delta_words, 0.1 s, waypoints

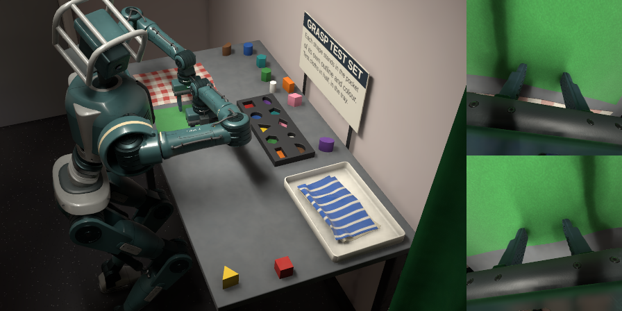R -107 1233 1521, -1 100 0, 96 1 27, 57. L -171 1233 1705, 0 100 0, -96 0 -29, 55. Base. Camera 1247, 0 66 75, 100 0 0

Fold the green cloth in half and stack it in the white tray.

R down 5 L down 4 B500500500
